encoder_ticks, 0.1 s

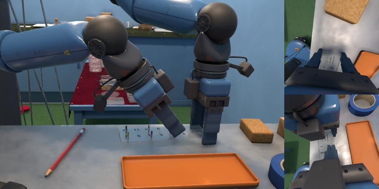R joints -10 15 88 21 -71 -35, 620 -41 35, 45 43 -78, 69 -72 0, 2. L joints -19 49 36 0 -85 -118, 656 19 15, 0 0 -100, 69 -72 0, 60. Torso joints 651. Camera 835 -508 276, -51 80 -32, 83 55 4
1932,2220,3048,2289,1241,1652,2,1834,2601,2461,2050,1081,711,60,651

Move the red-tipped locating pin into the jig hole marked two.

1931,2221,3047,2285,1237,1654,13,1833,2595,2474,2050,1074,712,75,651
